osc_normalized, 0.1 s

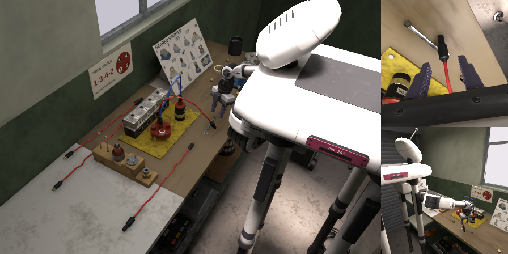R 489 -326 101, 10 21 -97, -91 42 0, 46. Base. Camera 30 824 1145, 34 -65 -68, -87 -49 4

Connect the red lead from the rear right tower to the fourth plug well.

[0.014, 0.011, -0.065, 0.012, 0.010, 0.015, 0.30, 0.000, 0.000, 0.000]
